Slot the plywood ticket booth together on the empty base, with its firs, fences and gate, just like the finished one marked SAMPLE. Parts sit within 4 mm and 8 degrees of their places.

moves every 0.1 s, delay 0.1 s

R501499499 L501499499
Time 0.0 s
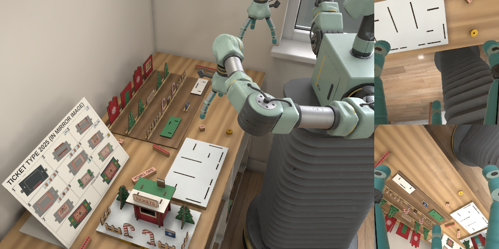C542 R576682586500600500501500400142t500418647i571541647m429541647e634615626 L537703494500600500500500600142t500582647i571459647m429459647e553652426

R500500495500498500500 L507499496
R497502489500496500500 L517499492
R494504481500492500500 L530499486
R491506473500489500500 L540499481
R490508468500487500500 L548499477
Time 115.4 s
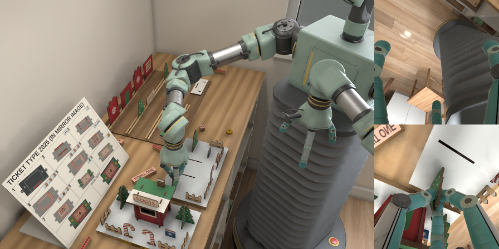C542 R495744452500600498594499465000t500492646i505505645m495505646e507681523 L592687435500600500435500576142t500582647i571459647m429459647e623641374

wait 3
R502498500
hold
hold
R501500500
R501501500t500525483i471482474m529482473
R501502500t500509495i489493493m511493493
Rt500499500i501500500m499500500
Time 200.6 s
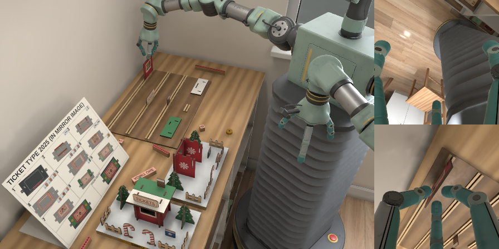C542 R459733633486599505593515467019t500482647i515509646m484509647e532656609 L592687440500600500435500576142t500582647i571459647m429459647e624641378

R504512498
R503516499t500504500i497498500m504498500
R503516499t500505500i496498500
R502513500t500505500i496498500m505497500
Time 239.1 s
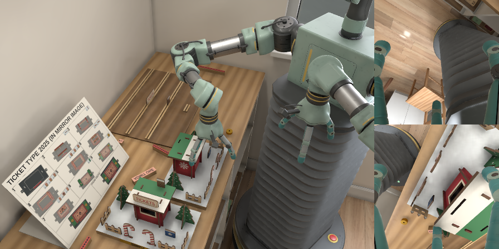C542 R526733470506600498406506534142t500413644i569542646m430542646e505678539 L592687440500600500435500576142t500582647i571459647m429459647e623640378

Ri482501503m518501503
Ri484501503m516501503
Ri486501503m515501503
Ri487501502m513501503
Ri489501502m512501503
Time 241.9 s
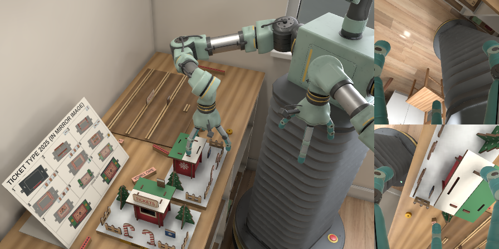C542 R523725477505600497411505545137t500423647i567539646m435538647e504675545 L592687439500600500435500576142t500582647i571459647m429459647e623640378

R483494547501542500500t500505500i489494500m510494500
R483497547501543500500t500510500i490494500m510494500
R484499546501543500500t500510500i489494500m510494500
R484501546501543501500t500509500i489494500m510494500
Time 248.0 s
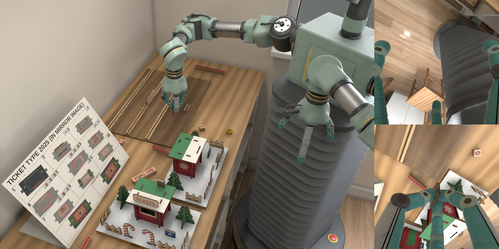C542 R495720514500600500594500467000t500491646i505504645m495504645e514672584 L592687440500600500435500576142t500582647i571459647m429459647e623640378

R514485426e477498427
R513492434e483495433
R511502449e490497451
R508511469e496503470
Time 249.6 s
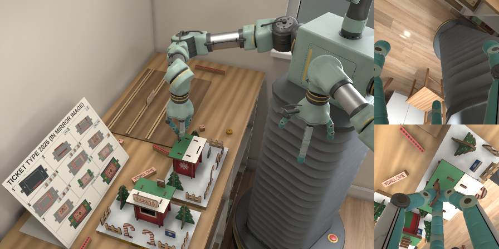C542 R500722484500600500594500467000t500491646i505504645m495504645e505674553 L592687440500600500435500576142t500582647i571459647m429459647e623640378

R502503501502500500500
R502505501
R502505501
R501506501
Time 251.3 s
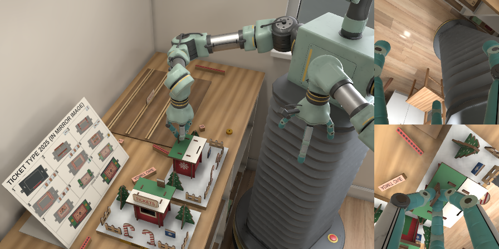C542 R500727484500600501594500467001t500489646i506505646m494505646e506677553 L592687440500600500435500576142t500582647i571459647m429459647e623640378

Rt500497499i503501499m497501499
Rt500493500i507503500m493503500
Ri507503501m493503501
Rt500498501
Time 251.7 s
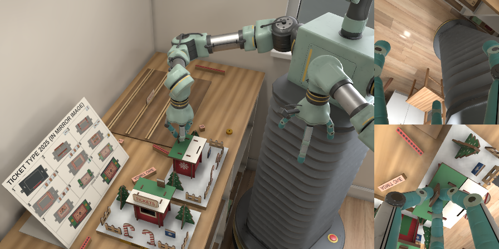C542 R500727484500600501594500467010t500484646i510507645m490507645e506677553 L592687440500600500435500576142t500582647i571459647m429459647e623640378

Ri503501501
R502496500m498500500
R501492500i501500500
R501484500
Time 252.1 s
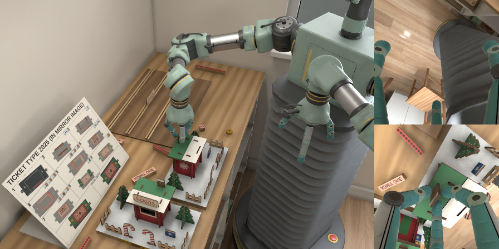C542 R500727484500600501594500467019t500482647i515509647m485509646e506677553 L592687440500600500435500576142t500582647i571459647m429459647e623640378

R501475500
R500470506
R496471516
R490479533
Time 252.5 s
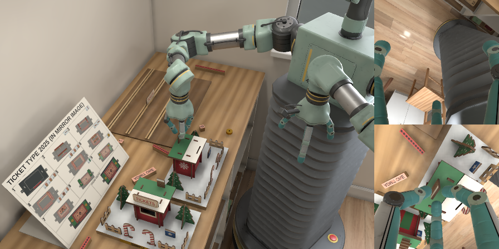C542 R500721485500600501594500467019t500482647i515509646m484509646e505673553 L592687440500600500435500576142t500582647i571459647m429459647e623640378

R482490551500500499500
R477500564
R475507572
R474511574
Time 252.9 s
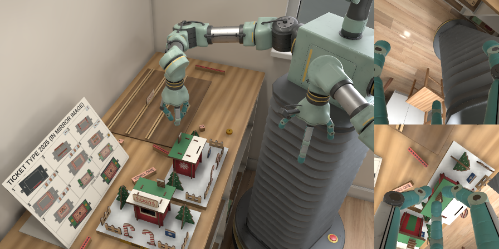C542 R495716498501600501594500467019t500482647i515509646m484509646e507669566 L592687439500600500435500576142t500582647i571459647m429459647e623640378

R474514574
R474515573500500501500
R475516573
R475516573
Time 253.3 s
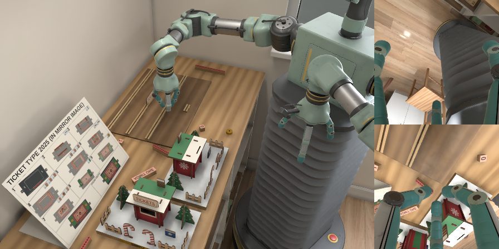C542 R486721522501600501594499467019t500482647i515509646m484509646e515666586 L592687440500600500435500576142t500582647i571459647m429459647e623640378

R474517574
R474518574499500501500
R474519573
R475521572
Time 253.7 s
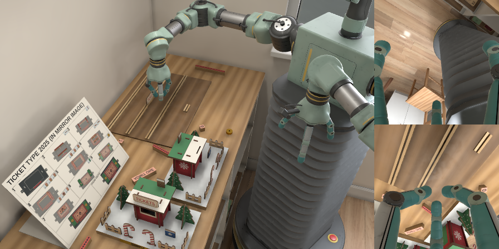C542 R477727547501600501594500467019t500482647i515509646m484509646e523662599 L592687440500600500435500576142t500582647i571459647m429459647e623640378

R475524571
R477528566
R480532558
R486532543
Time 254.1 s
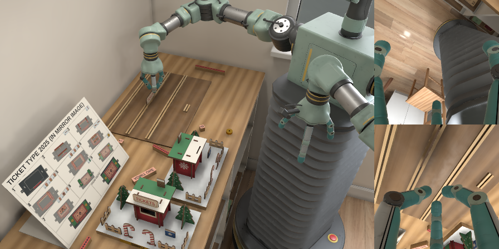C542 R469735570500600500594500467019t500482647i515509646m484509646e528659605 L592687440500600500435500576142t500582647i571459647m429459647e623640378

R492529527
R497522513
R500516505
R501509502
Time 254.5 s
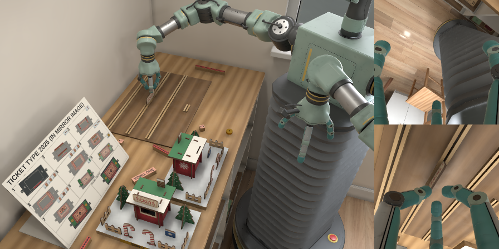C542 R465746582500600500594500467019t500482647i515509646m484509646e527662604 L592687440500600500435500576142t500582647i571459647m429459647e624640378

hold
hold
hold
hold
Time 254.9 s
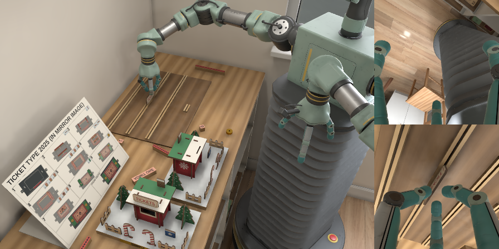C542 R465748582500600500594500467019t500482647i515509646m484509646e527663604 L592687440500600500435500576142t500582647i571459647m429459647e624640378

hold
hold
R502498498
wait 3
R501498500
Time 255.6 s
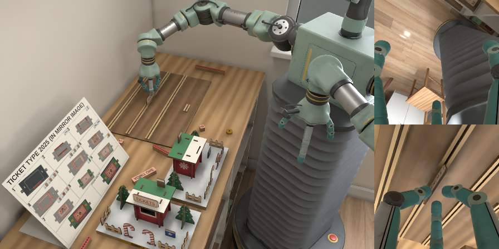C542 R465748582500600500594500467019t500482647i515509646m484509646e527663604 L592687440500600500435500576142t500582647i571459647m429459647e624640378

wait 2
R501501500
R501505500
R502511500
R502515500t500504500i497498500m503498500
R502515500t500505500i496497500m504498500
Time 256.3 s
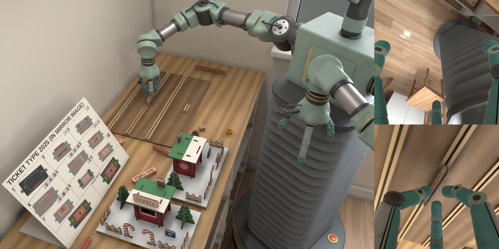C542 R465750582500600500594500467019t500482647i515509646m484509646e527664603 L592687440500600500435500576142t500582647i571459647m429459647e623640378

R501512500t500505500m504498500
R501507500t500505500i496497500m504498500
R500502500t500505500i496498500m504498500
Rt500500499i499500500m504498500
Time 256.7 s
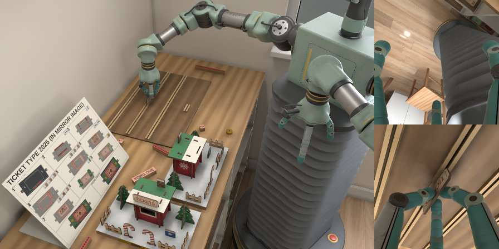C542 R465755582500600500594500467010t500488647i511506647m488507647e526666602 L592687440500600500435500576142t500582647i571459647m429459647e623640378

Rm504497500
Rt500500499m505496499
Rt500508497i492494495m507495495
Rt500521488i476486482m521487482
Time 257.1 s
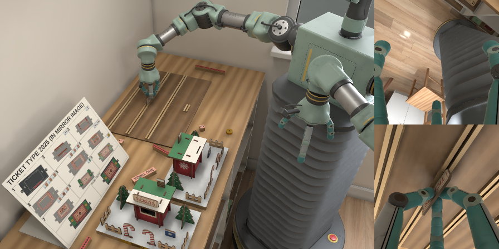C542 R464755582500600500594500467006t500487647i510506647m492505647e526666602 L592687440500600500435500576142t500582647i571459647m429459647e624640378

Rt500531478i466480468m532480468
R502493500t500533475i465479464m533479464
R502483500t500531476m533479463
R504467496t500531477
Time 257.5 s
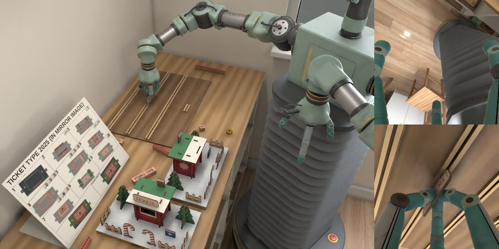C542 R464755582500600500594500467000t500491645i505504644m495504645e526666602 L592687440500600500435500576142t500582647i571459647m429459647e624640378

R507452488
R514444474m533479464
R522443458
R530448444
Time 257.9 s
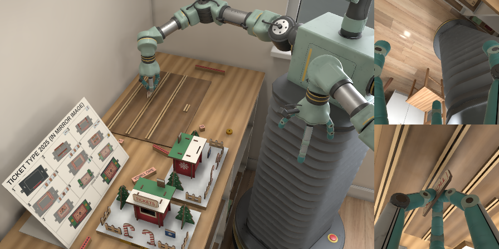C542 R466743579500600500594500467000t500491645i505505644m495504644e528661605 L592687440500600500435500576142t500582647i571459647m429459647e624640378

R534456435
R537464430
R538470427
R538474426
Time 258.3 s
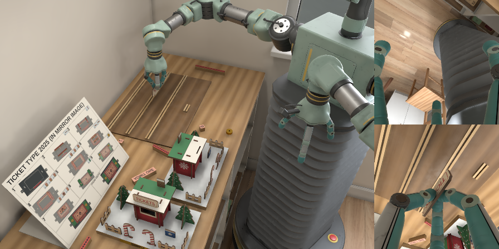C542 R475727559499600500594501467000t500491645i505505644m495504644e528658605 L592687440500600500435500576142t500582647i571459647m429459647e624640378

R539476425e474515467
R539476425
R539477425
R539477425
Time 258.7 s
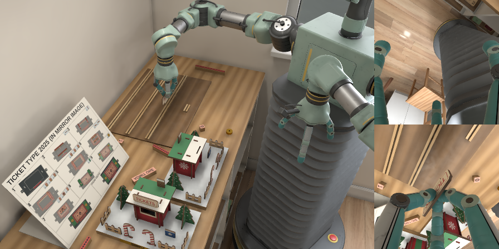C542 R487720534499600500594501467000t500491645i505505644m495504644e521663596 L592687440500600500435500576142t500582647i571459647m429459647e623640378

R539478425
R539478424
R540480424
R540485424
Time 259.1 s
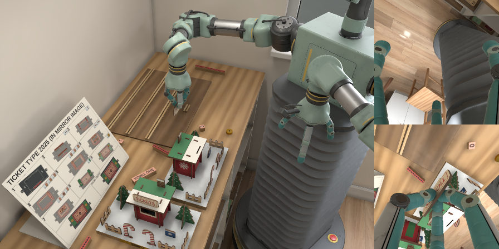C542 R499713510500600500594500467000t500491645i505505644m495504644e510667578 L592687440500600500435500576142t500582647i571459647m429459647e623640378

R540491424e483501418
R537504430500501500500e490505423
R531518440e496512437
R523529458
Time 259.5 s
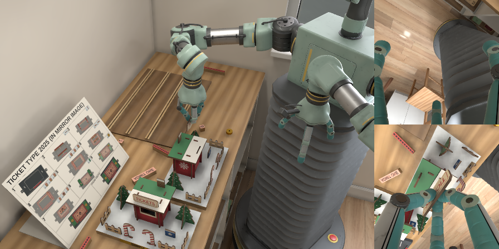C542 R511710485500600500594500467000t500491645i505505644m495504644e504668552 L592687440500600500435500576142t500582647i571459647m429459647e623640378

R514532476
R506527490
R502520498
R502512500
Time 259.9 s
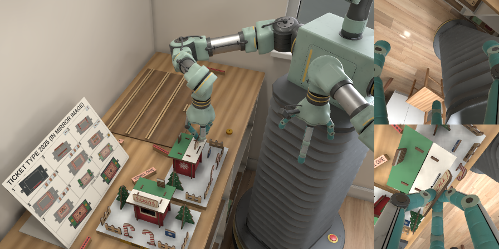C542 R517719473500600501594500466000t500491645i505505644m495504644e504674541 L592687439500600500435500576142t500582647i571459647m429459647e623640379

R501506501
hold
R501499500
hold
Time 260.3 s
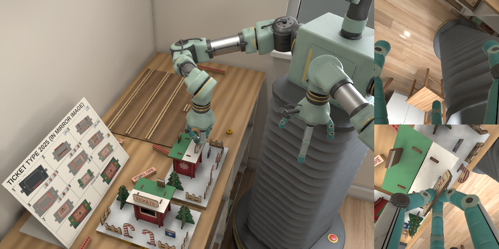C542 R517723473500600500594500466000t500491645i505505644m495504644e505676541 L592687440500600500435500576142t500582647i571459647m429459647e623640379

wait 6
R501499501
hold
hold
R501503501
R501506501501500499500
R501509500
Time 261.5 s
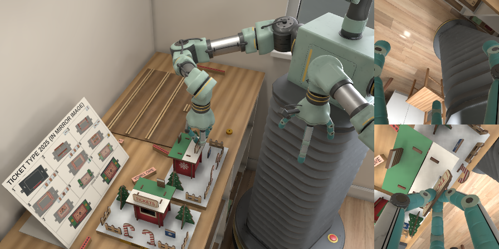C542 R517723473500600500594500466000t500491645i505505644m495504644e505676541 L592687440500600500435500576142t500582647i571459647m429459647e623640378

R501508500
R501506500
hold
hold
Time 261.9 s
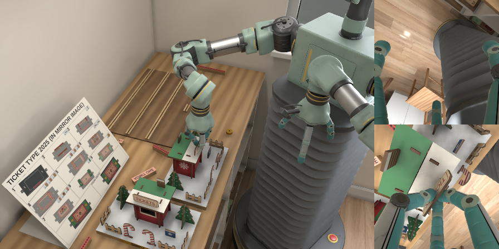C542 R517726473501600501594500466000t500491645i505505644m495504644e505678541 L592687439500600500435500576142t500582647i571459647m429459647e623640378

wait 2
R501500500
R501502500t500524484i473483476m527483475
R501503500t500509495i490494493m511493493
Rt500499500i501500500m499500500
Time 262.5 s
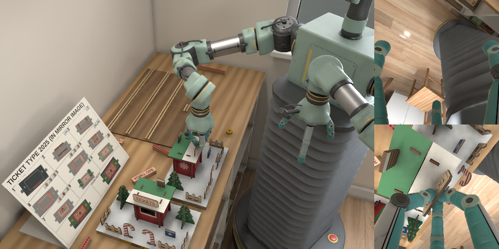C542 R517727473501600501594500466000t500491645i505505644m495504645e505679541 L592687440500600500435500576142t500582647i571459647m429459647e623640378

Rt500498500i501501500m498501500
Rt500497500i502501500m498501500
Rt500497499i503501499m497501499
Rt500495500i505502501m494503501
